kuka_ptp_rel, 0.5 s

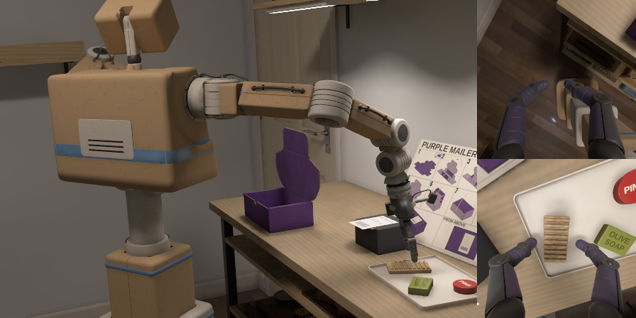R joints 87 95 -115 80 -56 -3 -132, 211 -693 896, 8 -15 -99, -88 -48 0, 65, tips 0 -41 146, 0 40 147. L joints 112 29 -117 142 -72 -20 -71, 330 225 1015, 35 0 -94, -1 -100 0, 24, tips 0 21 146, 0 -20 147. Torso joints 588. Base. Camera -1285 -1198 1458, 81 55 -19, 55 -83 -6

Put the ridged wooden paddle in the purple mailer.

R: PTP_REL {A1 -5.53, A2 -4.27, A3 -5.23, A4 -3.07, A5 10.06, A6 2.87, A7 3.25}
R: GRIP(64.8)
L: PTP_REL {A1 0.02, A2 0.01, A3 -0.01, A4 0.10, A5 -0.02, A6 -0.04, A7 0.09}
L: GRIP(23.9)
